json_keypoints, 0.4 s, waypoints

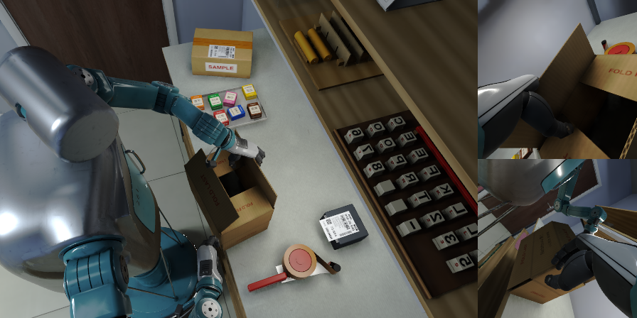R 276 -184 177, 37 37 -85, 11 90 43, 24, tips 15 25 125, 21 65 125, 4 63 126. L 447 42 220, 3 -1 -100, -98 22 -3, 57, tips 15 -11 124, 21 -82 125, 4 -83 126. Base. Camera 229 -423 1161, 19 45 -87, 95 -32 4
{"right": {"points": [232.1, -227.5, 279.5, 273.9, -203.2, 167.5, 278.8, -164.2, 186.3], "thumb": [15.2, 25.4, 124.5], "index": [21.0, 65.1, 125.4], "middle": [4.5, 62.9, 125.7]}, "left": {"points": [444.1, 42.5, 340.1, 409.8, 50.2, 219.1, 484.9, 33.2, 221.3], "thumb": [14.9, -10.7, 124.3], "index": [21.2, -82.4, 125.3], "middle": [4.0, -83.0, 125.5]}, "base": [0.0, 0.0, 0.000]}

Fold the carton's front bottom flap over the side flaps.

{"right": {"points": [215.4, -153.5, 283.5, 242.3, -99.8, 178.6, 247.9, -77.6, 195.2], "thumb": [15.2, 33.4, 124.5], "index": [21.0, 57.2, 125.4], "middle": [4.5, 53.3, 125.8]}, "left": {"points": [443.2, 40.6, 346.2, 407.3, 48.9, 225.7, 482.3, 32.0, 226.7], "thumb": [15.1, -10.3, 124.3], "index": [21.2, -82.7, 125.3], "middle": [4.0, -83.4, 125.6]}, "base": [-0.1, 0.1, 0.000]}
